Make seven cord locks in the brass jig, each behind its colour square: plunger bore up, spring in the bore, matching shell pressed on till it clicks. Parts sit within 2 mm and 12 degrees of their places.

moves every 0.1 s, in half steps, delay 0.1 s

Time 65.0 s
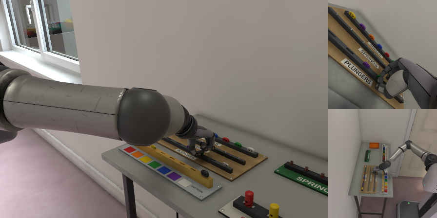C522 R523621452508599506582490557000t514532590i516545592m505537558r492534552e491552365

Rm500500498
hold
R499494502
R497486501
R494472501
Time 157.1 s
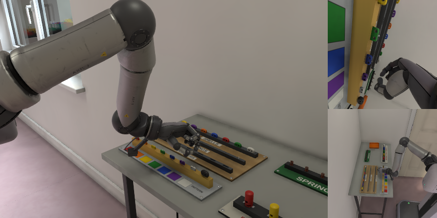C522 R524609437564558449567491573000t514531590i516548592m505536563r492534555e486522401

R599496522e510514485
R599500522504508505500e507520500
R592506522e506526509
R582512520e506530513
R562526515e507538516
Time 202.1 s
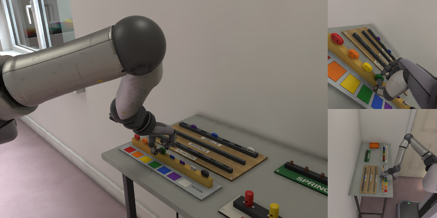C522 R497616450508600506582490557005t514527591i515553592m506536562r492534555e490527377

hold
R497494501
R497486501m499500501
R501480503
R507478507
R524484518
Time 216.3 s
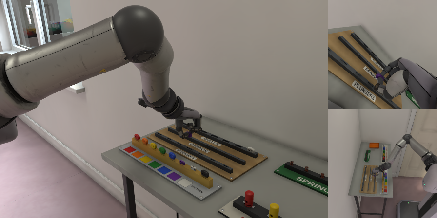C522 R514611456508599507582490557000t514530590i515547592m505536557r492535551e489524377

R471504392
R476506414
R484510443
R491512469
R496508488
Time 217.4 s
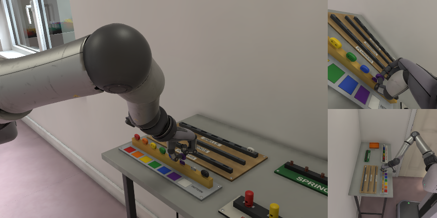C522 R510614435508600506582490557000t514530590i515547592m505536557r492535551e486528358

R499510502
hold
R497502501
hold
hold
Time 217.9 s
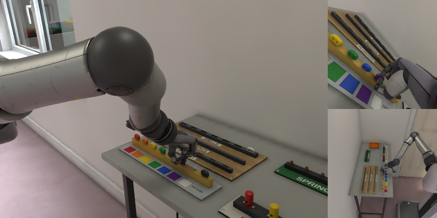C522 R510615435508600506582490557000t514530590i515547592m505536557r492535551e486529358

hold
R499502502
R499506502t501502499i500498499
Rt500501500i500499500
Rt500499500i500501500
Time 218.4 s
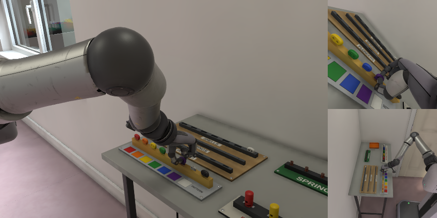C522 R510616435508600506582490557000t514530590i515547592m505536557r492535551e487529359

Rt500498500i500502500
Rt500496500i500504500
hold
Rt500498500i499504500m500500501r500500501
Rm500500503r500499503
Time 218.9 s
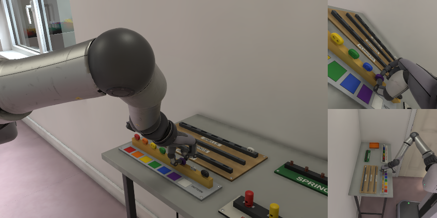C522 R510616435508600506582490557005t514526590i515551592m505536557r492535551e487529359

Rm500500504r500499504
Rm500500502
Rm500500502r500500502
Rm500500502
hold
hold
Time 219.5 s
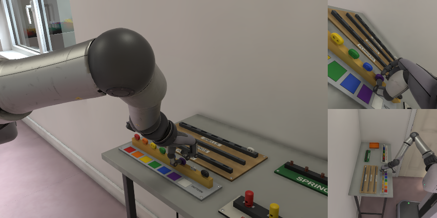C522 R510616435508600506582490557006t514526590i515553592m505536562r492534555e487529359

R497492501
R497486501
R502480501
R510480504
R524484510
R543490518
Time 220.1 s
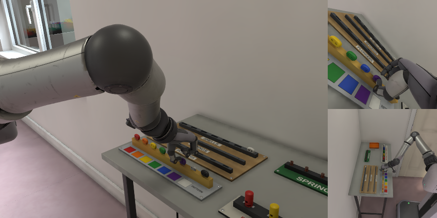C522 R511614435508600506582490557006t514526590i515553592m505536562r492534555e486527359

R569496526e510490537
R589500532e515494552
R602498537e516494562
R605498539e516494573
R605498539e513496581
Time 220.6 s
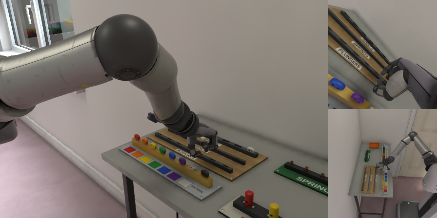C522 R530613442507600506582491557006t514526590i515553592m505536562r492534555e489525370

R604498537e511496589
R601498535e506498600
R595498533498500499500e497496618
R581500532e493506609
R566500530502500497500e502528565
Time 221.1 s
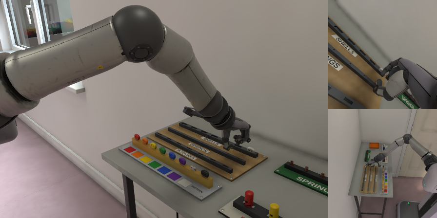C522 R549614448507600505582492557006t514526590i515553592m505536562r492534555e489524393

R550506522e514550516
R535514512
R521518504
R510512504
hold
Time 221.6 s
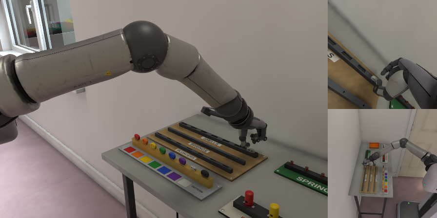C522 R559617452508599507582490557006t514526590i515553592m505536562r492534555e491533395

hold
hold
R498508499
R497518501
R497522501
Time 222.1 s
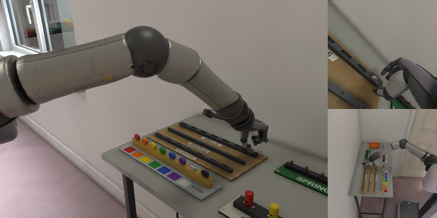C522 R559618452508599507582490557006t514526590i515553592m505536562r492534555e491534395

R497516501
hold
hold
hold
Rt500504500i500495500
Ri501494500
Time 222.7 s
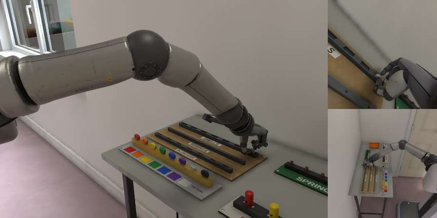C522 R559621452508599507582490557005t514527590i515552592m505536562r492534555e491535396

Rt500504500
Rt500503500i501494499
Rt500498500i500496499
Rt500500499i500497498
Rt501501498m500500498r500500498
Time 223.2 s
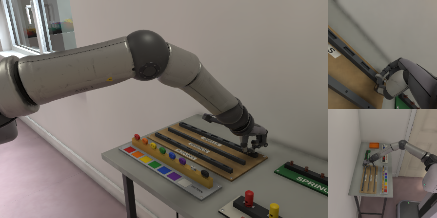C522 R559621453508599507582490557000t514528591i516546592m505536562r492534555e491535396

Rt501504498i501497499m500500497
Rr500500497
Rm500500497
Ri500498499r500500498
Rm500500498r500501498
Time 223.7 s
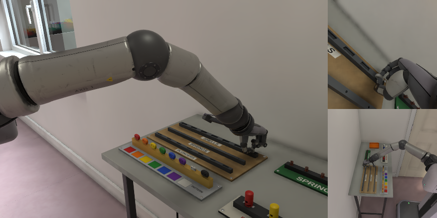C522 R559621452508599507582490557000t515529590i516545592m505536558r492534552e491535396

hold
R497494501
R497484501
R494466499
R489450495
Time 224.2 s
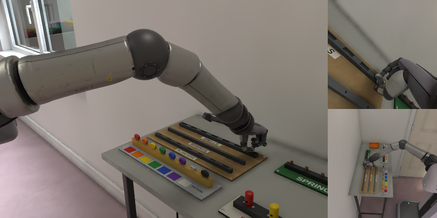C522 R559618452508599507582490557000t515529590i516545592m505536557r492535550e491534395

R476452490
R462464481499500502500
R450478471e487448475
R439488462e497472425
R426492456
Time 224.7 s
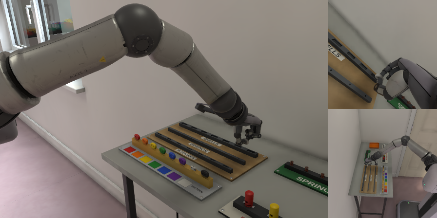C522 R551612448507600506582491557000t515529590i516545592m505536557r492535550e489523390

R415494452501500498500
R401494448
R391496441
R384498437
R389500440e469522391
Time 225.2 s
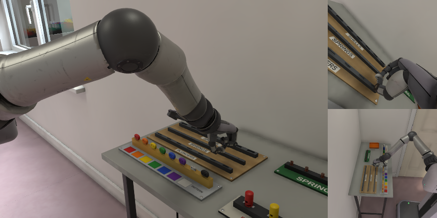C522 R528611434508599506582490556000t515529590i516545592m505536557r492535550e487524363

R406504451
R429508463
R455512477
R476512490
R490508496
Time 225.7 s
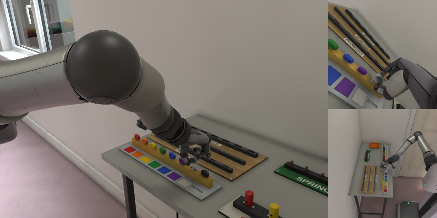C522 R516613427508599506582490557000t515529590i516545592m505536557r492535550e482529350

hold
hold
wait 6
R501504503
R501508503
R499510502
